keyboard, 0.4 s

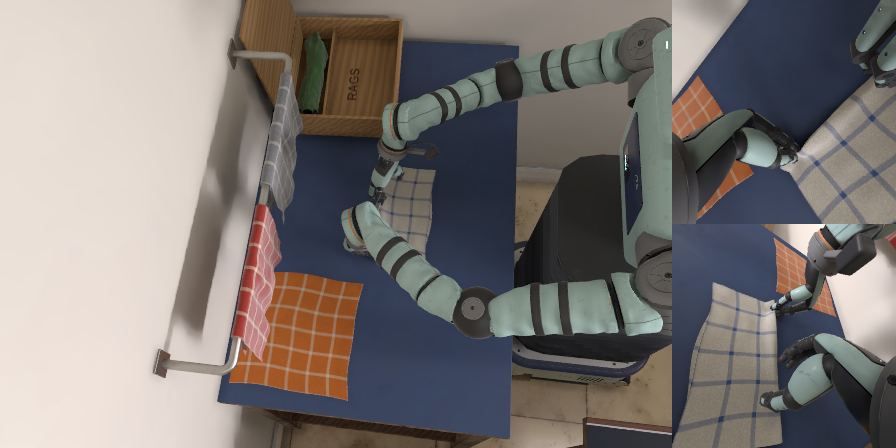R 9 1300 628, 20 97 12, -71 22 -66, 46, tips 13 10 105, 18 69 105, 4 69 105. L -38 1341 489, 53 85 -3, 84 -53 -11, 0, tips 12 -34 105, 21 -40 105, 4 -43 106. Base. Camera 1364, -8 92 38, 100 9 0

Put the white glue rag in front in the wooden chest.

R> d11 f1 s20 k3 q14 j4
